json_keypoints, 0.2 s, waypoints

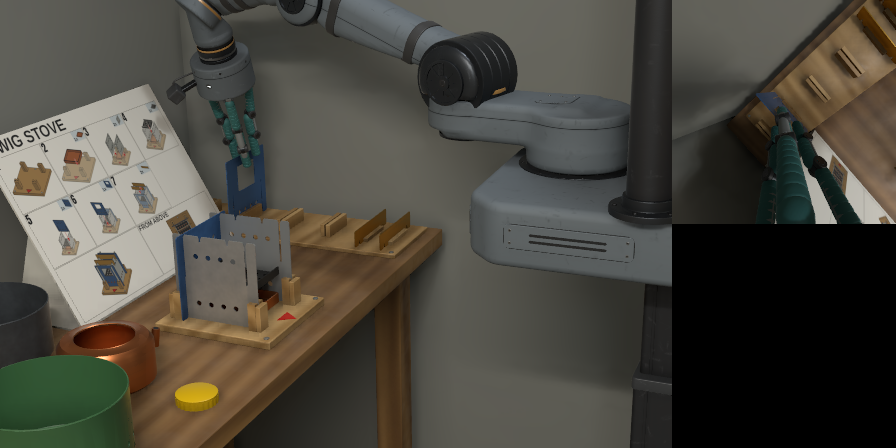R 706 -250 125, 0 -34 -94, -100 0 0, 25. Base. Camera -261 1404 638, 41 -85 -32, -91 -42 -3
{"arm": {"points": [705.8, -208.4, 238.2, 728.7, -249.7, 125.5, 683.3, -249.6, 125.4]}, "base": [0.0, 0.0, 0.000]}

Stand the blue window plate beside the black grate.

{"arm": {"points": [705.4, -208.6, 230.8, 728.6, -249.8, 118.2, 683.2, -249.7, 117.9]}}
